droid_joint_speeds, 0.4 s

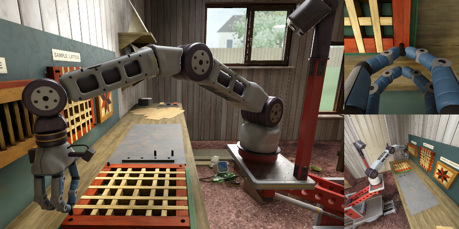R joints -33 58 49 0 73 -58, 921 408 939, 0 1 -100, 0 100 1, 4, tips 19 -8 147, 18 12 147, -18 6 145, -18 -6 145. Torso joints 395. Camera 657 808 1245, 1 -97 -23, -100 -1 0

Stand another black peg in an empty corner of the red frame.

[0.00, 0.01, 0.01, 0.00, -0.02, 0.00, 1.00, 0.000, 0.000, 0.000, 0.000, 0.000, 0.000, 0.000, 0.000, 0.000, 0.000, 0.000, 0.000, 0.000]
